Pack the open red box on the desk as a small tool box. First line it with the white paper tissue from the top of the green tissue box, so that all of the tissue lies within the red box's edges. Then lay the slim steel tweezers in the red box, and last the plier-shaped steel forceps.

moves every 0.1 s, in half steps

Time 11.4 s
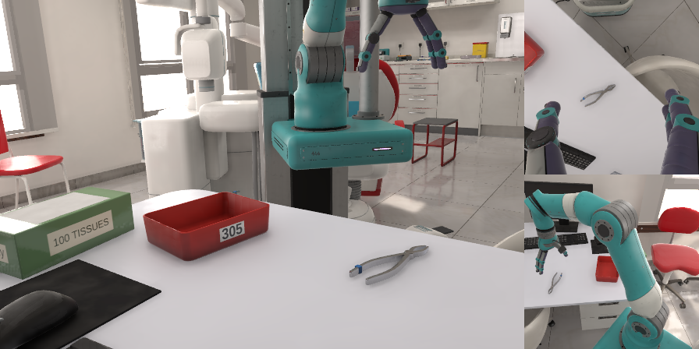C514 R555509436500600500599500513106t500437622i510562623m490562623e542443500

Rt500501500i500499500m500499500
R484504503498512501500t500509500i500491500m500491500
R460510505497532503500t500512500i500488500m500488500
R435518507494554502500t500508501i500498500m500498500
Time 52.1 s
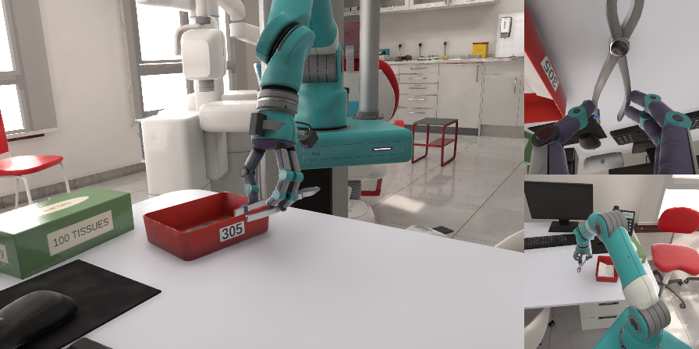C514 R497554410484594470572490431033t500475622i510525623m490520622e521463478

R407496560506498495500
R416498555505498496500
R423500549505498496500
R432502544505498496500
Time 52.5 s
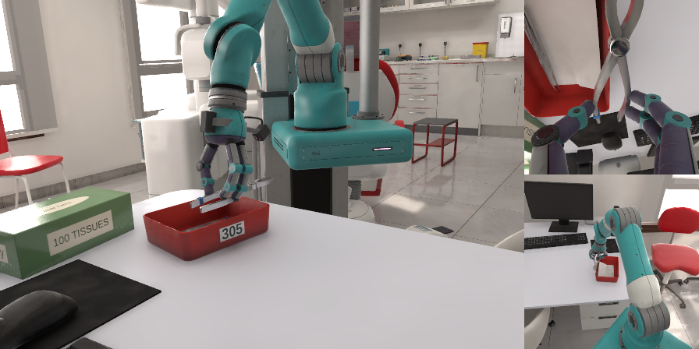C514 R482553420488595472572490432033t500475622i510525623m490520622e511460484

R440504537
R450504531502500499500
R461504525
R473504517
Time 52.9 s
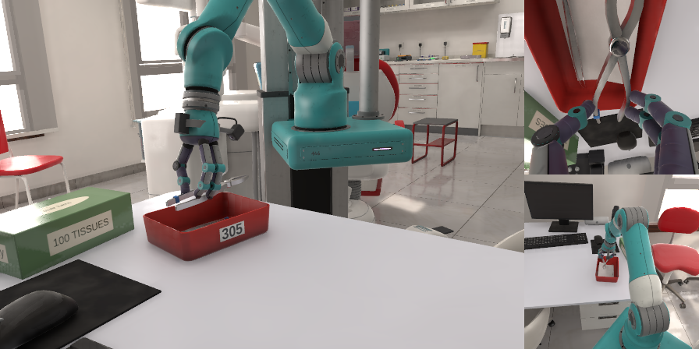C514 R471554427489596473573489432033t500475622i510525623m490520622e505460487

hold
R497500503
hold
hold
R501518502
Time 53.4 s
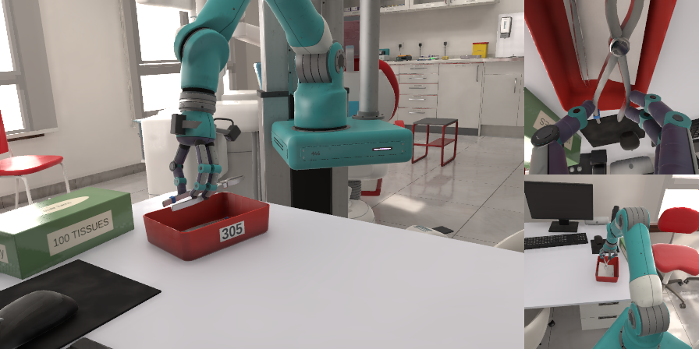C514 R470555428489596473572489432033t500475622i510525623m490520622e504461487

R503538500
R503556500
R503560500
R501554502
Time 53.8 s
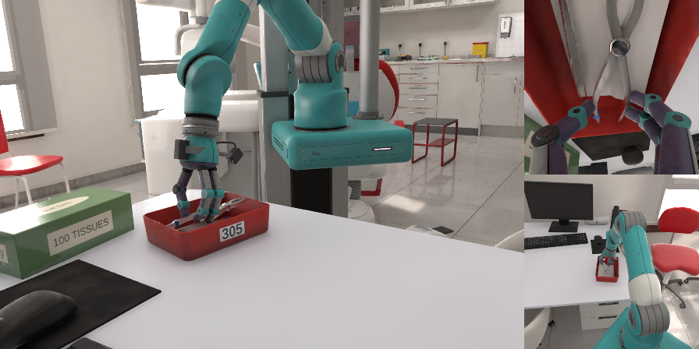C514 R470566428489596474572490432033t500475622i510525623m490520622e502466484

R501544502
R501532502
R501522502t500521493i500478493m500485494
R500510500
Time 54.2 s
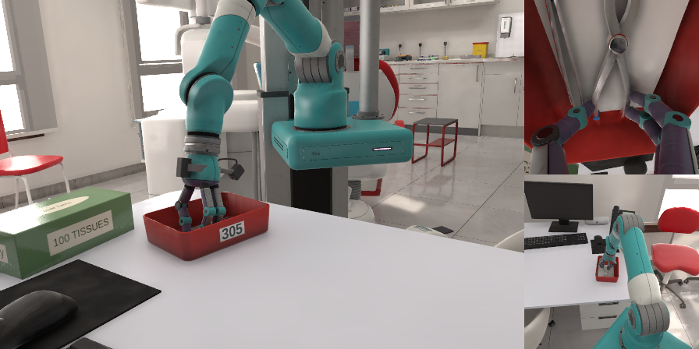C514 R470572428489596474572490432033t500475622i510525623m490520622e501470481

hold
hold
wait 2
R500502500t500511497i500489497m500492498
Rt500500499i500499500m500499500
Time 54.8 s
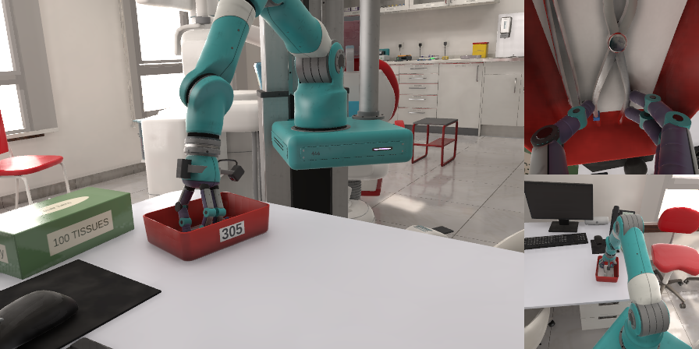C514 R470573428489596473572489432034t500475622i510525623m490520622e501470481

Rt500499500i500501500m500502500
Rt500498500i500503500m500503500
Rt500497500i500504500m500505500
R500500500i500503500
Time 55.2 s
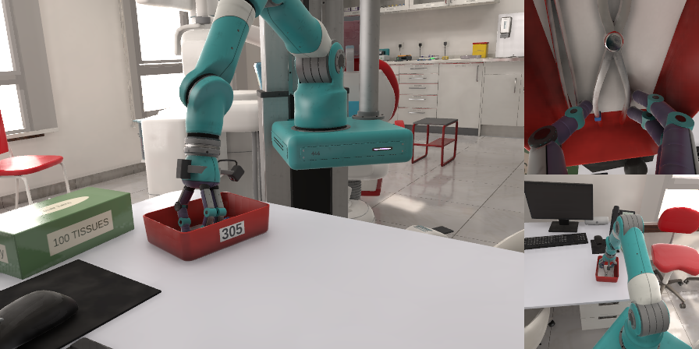C514 R470573428489596474572490432040t500472622i510529623m490524622e501470481

Rt500497500i500501500
hold
R500494500
R500486500
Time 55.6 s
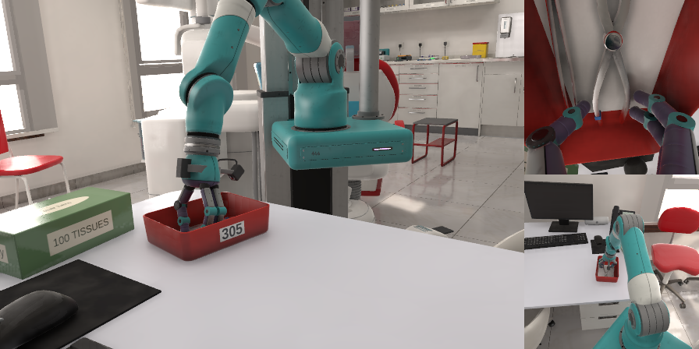C514 R470572428489596474572490432043t500470622i510530623m490525622e501470481

R500470500t500500501m500502501
R500456500m500503501
R500442500m500503501
R500428500
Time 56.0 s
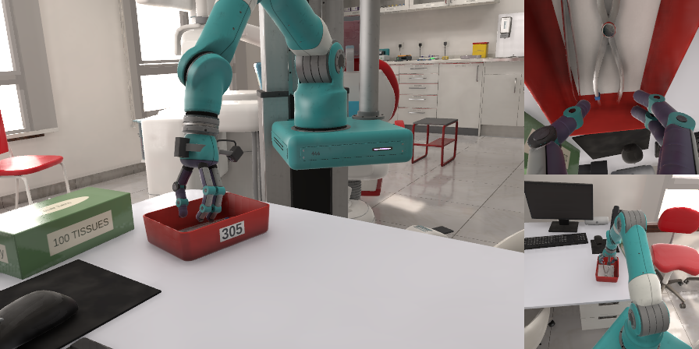C514 R470562428489596473572489432044t500470622i510530623m490528623e503465484

R500420500
R500422500m500501500
R500432500
R500440500
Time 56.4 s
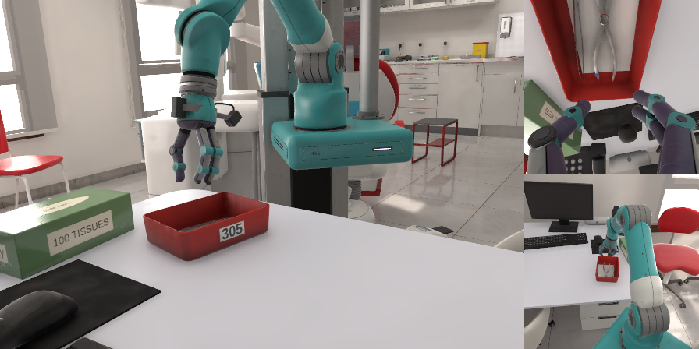C514 R470547428489596473572489432045t500470623i510530623m490529623e506457490

R500456500
R500478500
hold
hold
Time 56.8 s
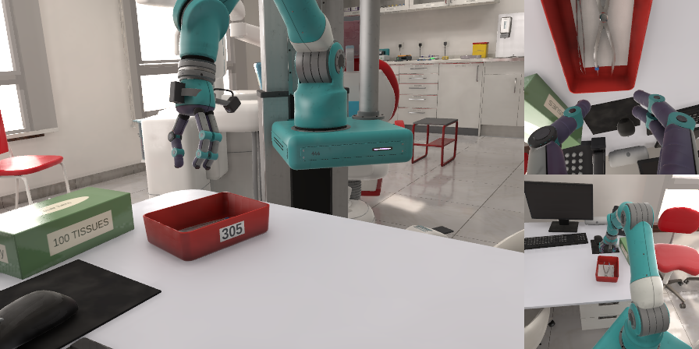C514 R470543428489596474572489432045t500470623i510530623m490529623e507455491

hold
hold
hold
hold
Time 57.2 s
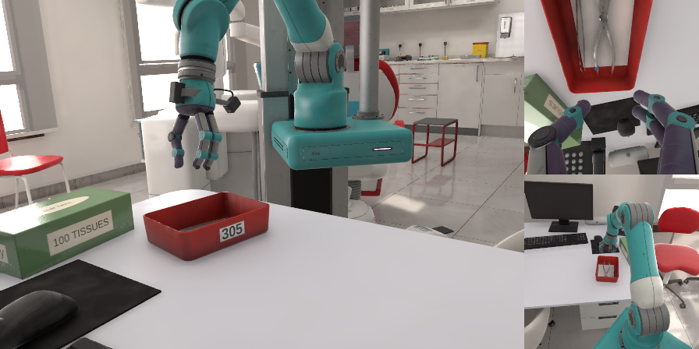C514 R470543428489596474572489432045t500470623i510530623m490529623e507455491

hold
hold
hold
hold
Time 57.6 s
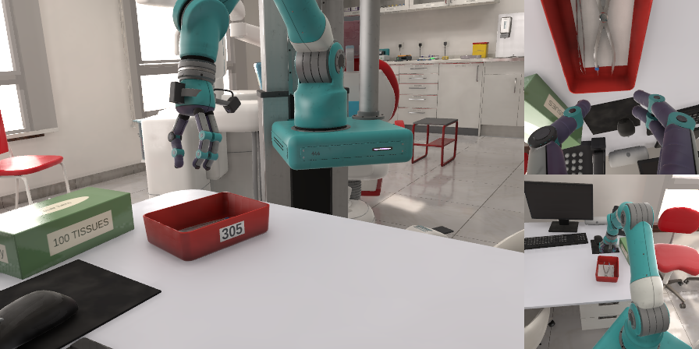C514 R470543428489596474572489432045t500470623i510530623m490529623e507455491

done
